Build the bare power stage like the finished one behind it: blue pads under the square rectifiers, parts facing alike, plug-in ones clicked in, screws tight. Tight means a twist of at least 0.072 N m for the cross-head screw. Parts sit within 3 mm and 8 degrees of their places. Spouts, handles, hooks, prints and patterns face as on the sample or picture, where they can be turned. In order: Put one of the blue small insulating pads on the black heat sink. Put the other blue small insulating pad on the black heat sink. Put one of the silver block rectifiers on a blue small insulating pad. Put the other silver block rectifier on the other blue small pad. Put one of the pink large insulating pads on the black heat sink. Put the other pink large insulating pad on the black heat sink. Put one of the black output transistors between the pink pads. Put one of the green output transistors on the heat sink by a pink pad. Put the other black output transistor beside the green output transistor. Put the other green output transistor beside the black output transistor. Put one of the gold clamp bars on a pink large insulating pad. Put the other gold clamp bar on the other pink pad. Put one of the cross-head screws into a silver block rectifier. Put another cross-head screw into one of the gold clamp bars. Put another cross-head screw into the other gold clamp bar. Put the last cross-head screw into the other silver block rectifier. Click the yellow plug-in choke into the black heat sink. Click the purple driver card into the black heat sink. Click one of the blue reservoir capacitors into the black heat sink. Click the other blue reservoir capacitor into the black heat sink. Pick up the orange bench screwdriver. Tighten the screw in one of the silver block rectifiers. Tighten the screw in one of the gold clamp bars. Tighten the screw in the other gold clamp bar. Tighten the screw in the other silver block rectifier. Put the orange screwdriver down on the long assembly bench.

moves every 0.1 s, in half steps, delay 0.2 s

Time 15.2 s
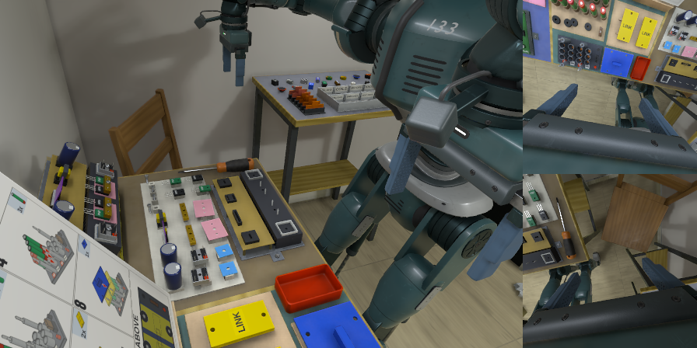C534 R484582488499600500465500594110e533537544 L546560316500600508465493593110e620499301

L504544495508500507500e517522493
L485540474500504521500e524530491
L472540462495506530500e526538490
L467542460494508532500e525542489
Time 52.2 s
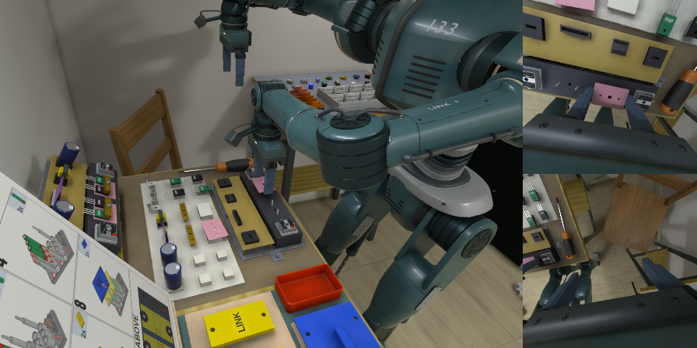C534 R484582488499600500465500594110e533537544 L508621418501600500466500594057e532555347

L499514502
L500508500
hold
hold
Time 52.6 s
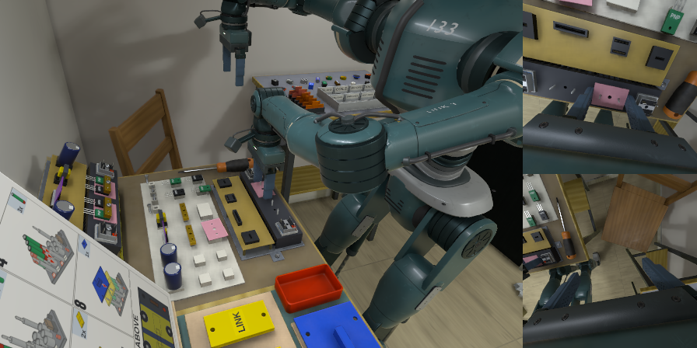C534 R484582488499600500465500594110e533537544 L508625418501600500466500594057e532557348

L500500500500500500505
hold
hold
hold
L499496497
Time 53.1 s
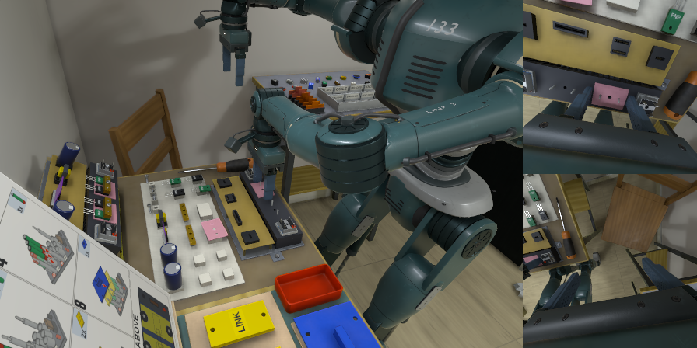C534 R484582488499600500465500594110e533537544 L508625418501600500466500594062e532557348

L496486492
L484482478500498500500
L465484457500496500500
L449490437500494500504
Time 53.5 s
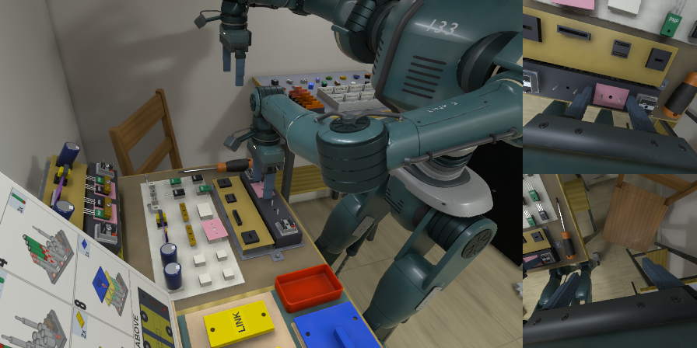C534 R484582488499600500465500594110e533537544 L507623417501600500466500594062e532556347

L440498424500494500500
L438502419500494500500
L436504419500494500500
L441510427500496500500
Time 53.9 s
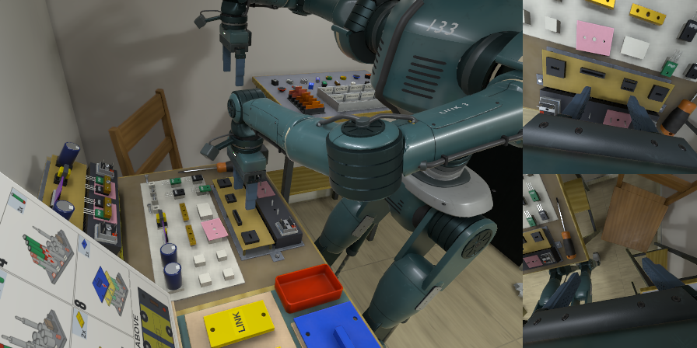C534 R484582488499600500465500594110e533537544 L496621403501600501462500592066e534554340

L454514441500496500500
L469518459
L485520481499498502500
L497516497
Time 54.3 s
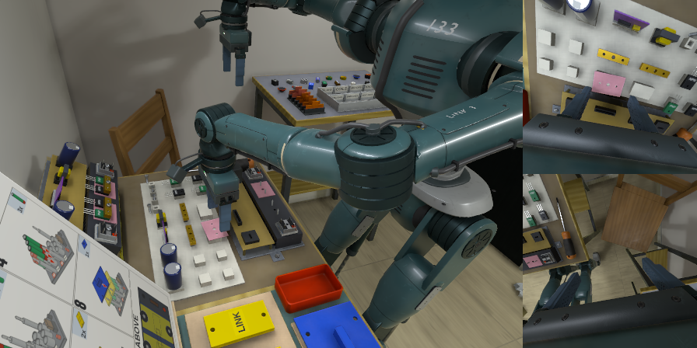C534 R484582488499600500465500594110e533537544 L484624388501600501459500591066e536554336

L500508500
hold
hold
hold
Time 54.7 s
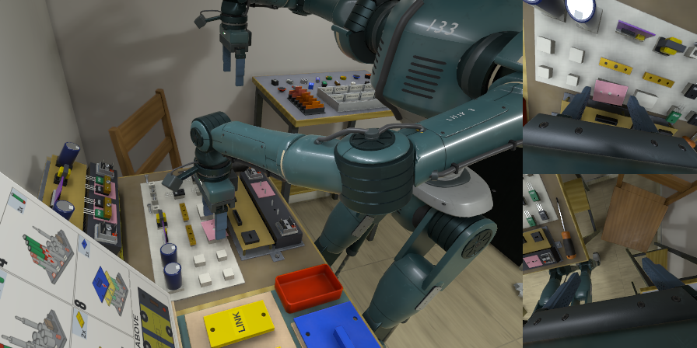C534 R484582488499600500465500594110e533537544 L483627387500600501458499591066e536555336

L500504500
L500510500
L500512500
L500510500
L500506500
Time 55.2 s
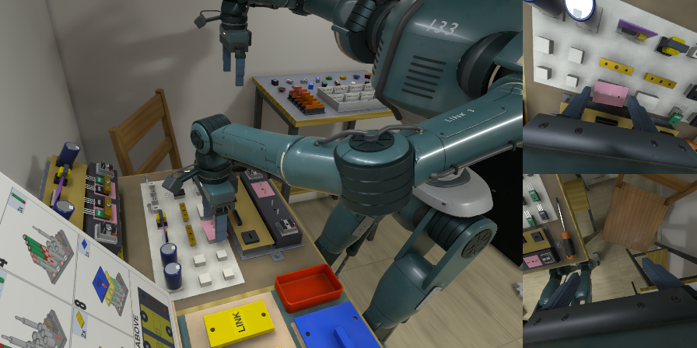C534 R484582488499600500465500594110e533537544 L483628387500600501458499591066e536556336

L500504500
hold
L500500500500500500488
hold
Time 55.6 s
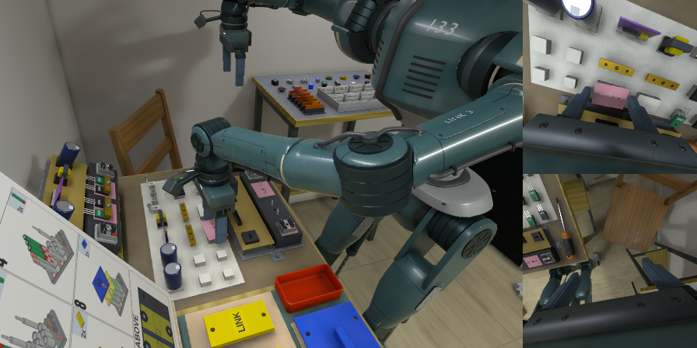C534 R484582488499600500465500594110e533537544 L483629387500600501458500591066e536557336

hold
hold
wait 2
L503490503
L511480506500502500500
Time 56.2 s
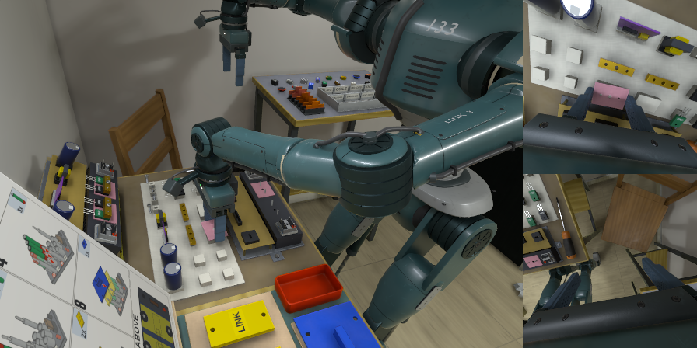C534 R484582488499600500465500594110e533537544 L483629387500600501458499591057e536557336

L531470514
L553468523500504500500
L572468531500506500500
L583472535499506497500
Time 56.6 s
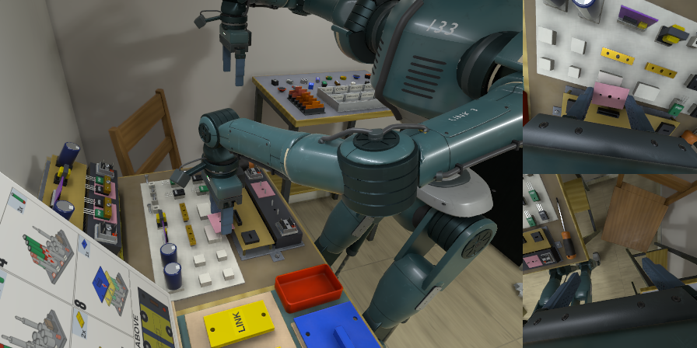C534 R484582488499600500465500594110e533537544 L488624389500600501459499591057e536555334

L585474536499506497500
L583480537500506500500
L568490530
L548500520501502498500
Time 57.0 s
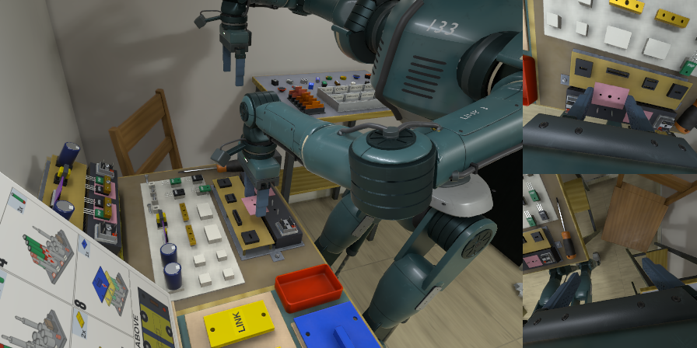C534 R484582488499600500465500594110e533537544 L506618396500600500464500593057e538552330

L526510510
L511514506
L501510503
L500504500
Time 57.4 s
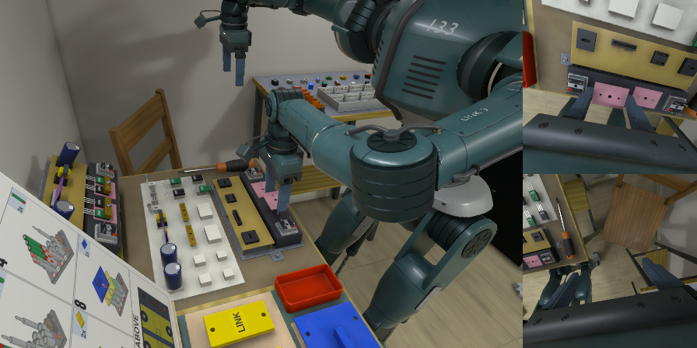C534 R484582488499600500465500594110e533537544 L515619400501600500465500594057e539552329

hold
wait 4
L498506499
L497514501
L499518502
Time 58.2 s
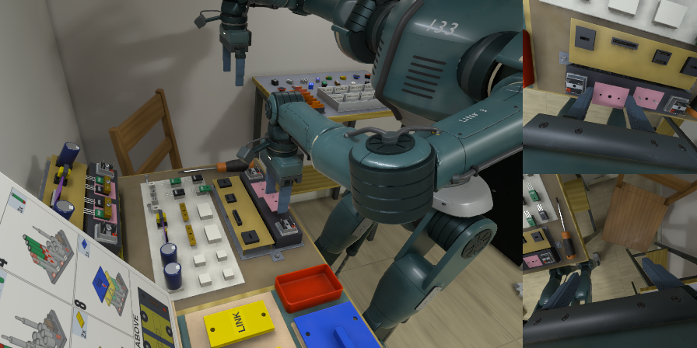C534 R484582488499600500465500594110e533537544 L515620400501600500465500594057e539553329

L502518501
L502518501
L500514500
L500508500
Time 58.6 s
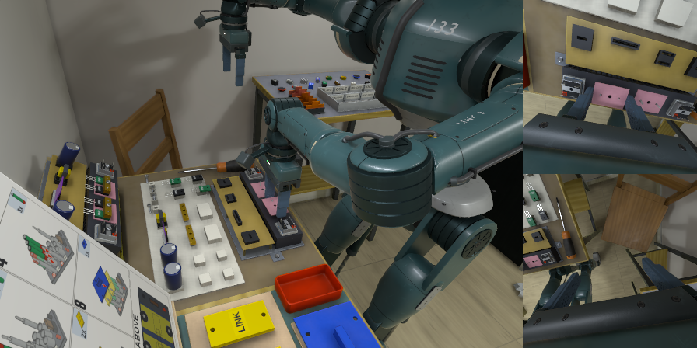C534 R484582488499600500465500594110e533537544 L515623400501600500465500594057e539555330

hold
hold
R497506491500500500460 L500502500500500500505
R494514479500500500460 L500500500
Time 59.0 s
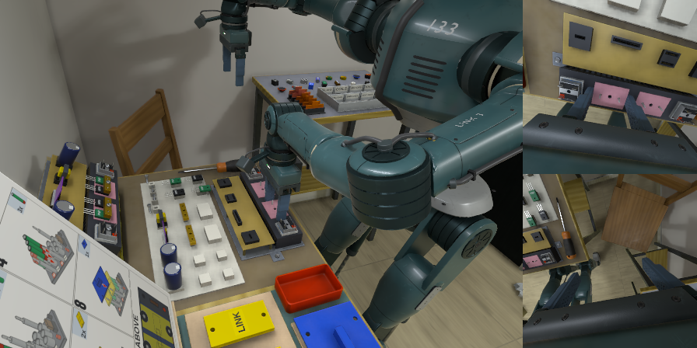C534 R484582488499600500465500594110e533537544 L515625400501600500465500594057e539556330

R489526463501500498460 L500490500
R483538446501500498460 L500474500
R480548433500500500460e439478460 L502450492
R478552424499500502460e432476449 L508432482
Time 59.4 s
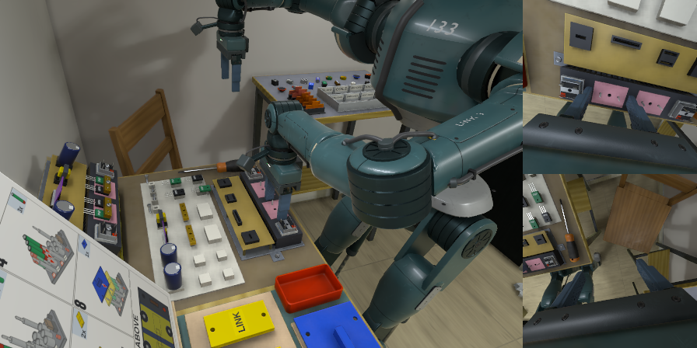C534 R482586482500600500465500594087e529535542 L515623400501600500465500594062e539555330

R477552421499500502460 L517426461
R477554421500500500464 L526434439
R479554422 L533448424
R479552422 L537460417
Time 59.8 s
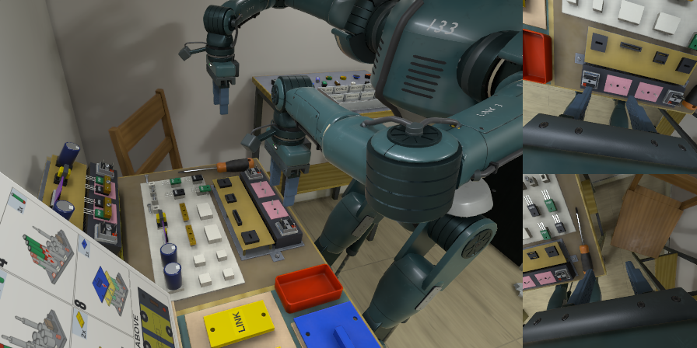C534 R477598466500600501465499594051e514531532 L518609394500600500465500594062e541548324

R476552423 L538466413
R476552423e452510426 L538466413
R478554424e457514419 L538466413
R479556426 L538466413
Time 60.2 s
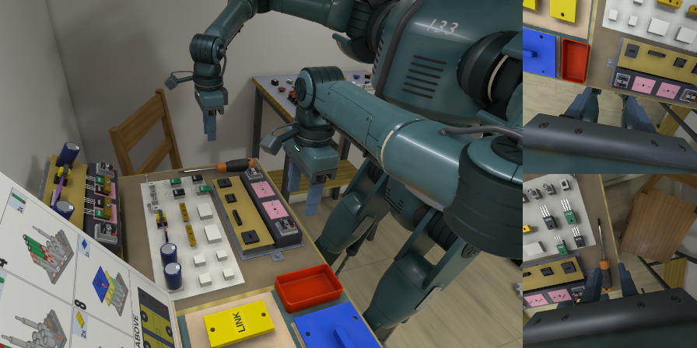C534 R471610449500600501465499594028e500532516 L525600375500600500465500594062e554542308

R483552440 L538466413
R487542456 L537464415
R493534477 L540464414
R497522491 L538466413
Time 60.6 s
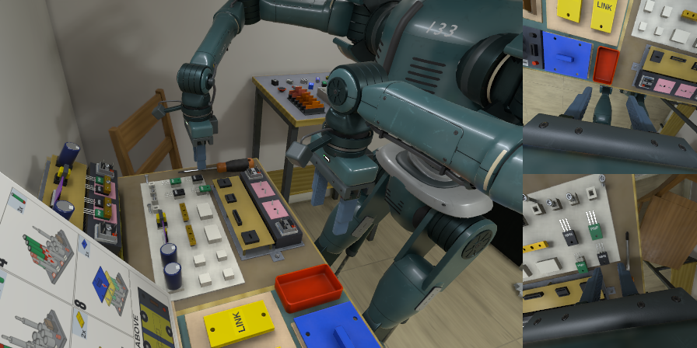C534 R467621434500600501465499594028e492536499 L533592356500600501465499594062e574538295

R500512500 L536468419
L531472430
L522480450
L512488468e532494500
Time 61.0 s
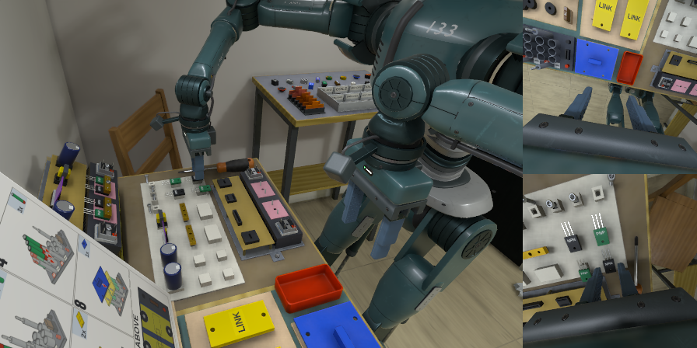C534 R466626432500600501465500594028e491540495 L542585338500600501465499594062e597536289

L505496485e515490500
Le502494501
R500502500500498500500
hold
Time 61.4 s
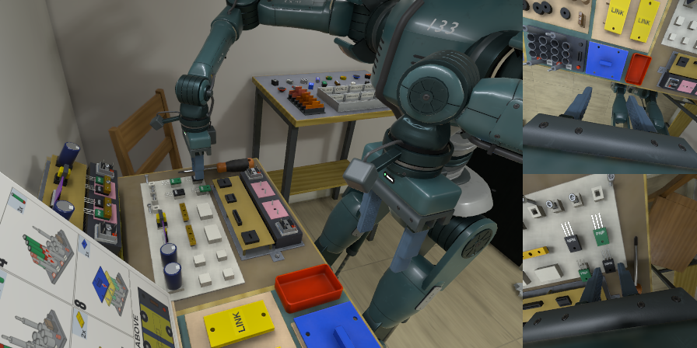C534 R466626432500600500465500594028e491539495 L544582332500600500465500594062e605535289

hold
R500504500
R500510500500502500500
R502514501
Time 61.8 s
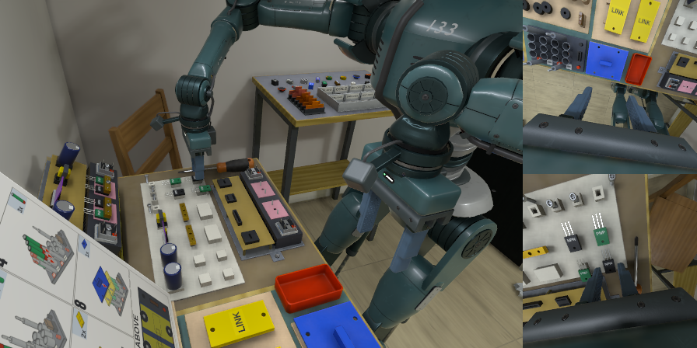C534 R466626432500600500464500593028e491539495 L544582332500600500465500594062e605535289

R502514501
R500508500
hold
R500500500
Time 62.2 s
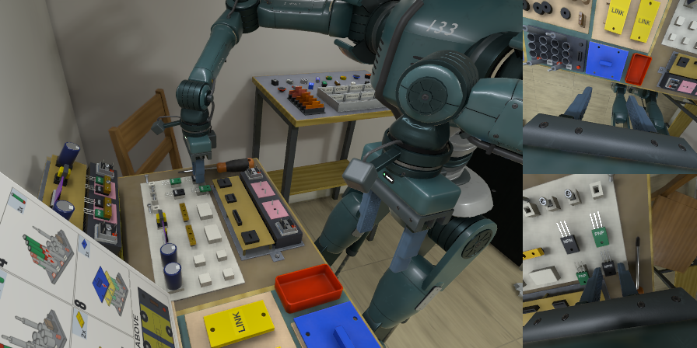C534 R467629432500600500465500594028e491541495 L544582332501600500465500594062e605535289

R500500500500500500488
hold
hold
hold
hold
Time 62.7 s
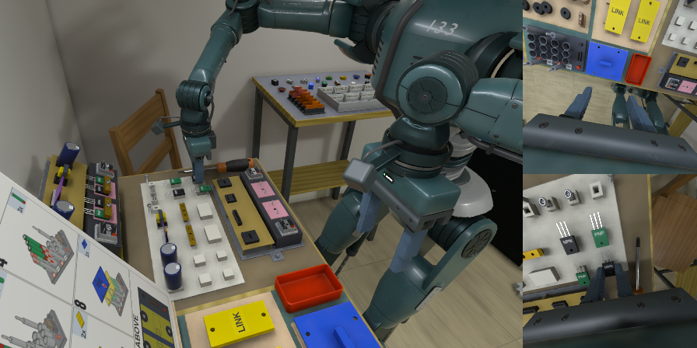C534 R466629432500600500465500594020e491541495 L544582332501600500465500594062e605535289

hold
R503492499
R510482495
R531474487
R555470478
R573472469
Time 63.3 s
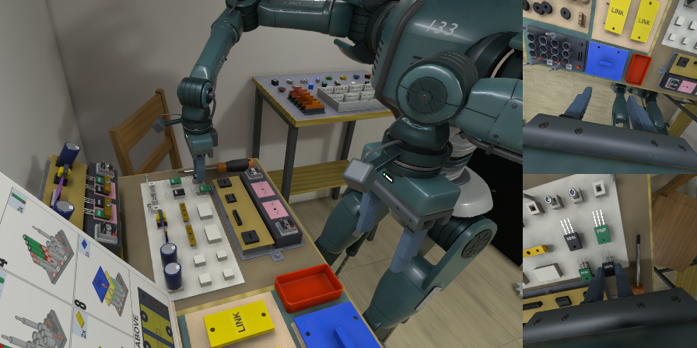C534 R468626431500600500465500594019e491540495 L544582332501600500465500594062e605535289

R583476463
R585478464
R585478464
R585482464e493488464
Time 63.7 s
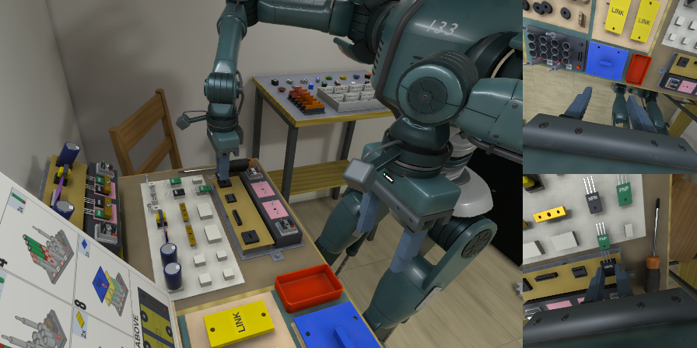C534 R485620424500600500465500594019e490537493 L544582332501600500465500594062e605535289

R583486463e492492458
R566494471e494498458
R548504480
R526512490
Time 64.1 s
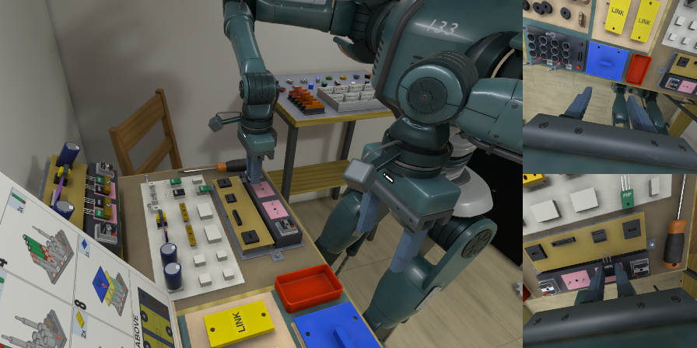C534 R503617416500600500465500594019e488535485 L544583332501600500465500594062e605535289

R509516497
R501510498498498499500
R500504500
hold
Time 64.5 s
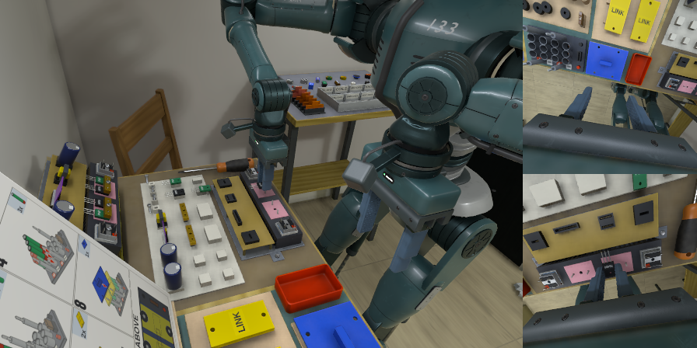C534 R507619414500600500465500594019e488536480 L544582332501600500465500594062e605535289

hold
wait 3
R501504498
R499510497
R500516500
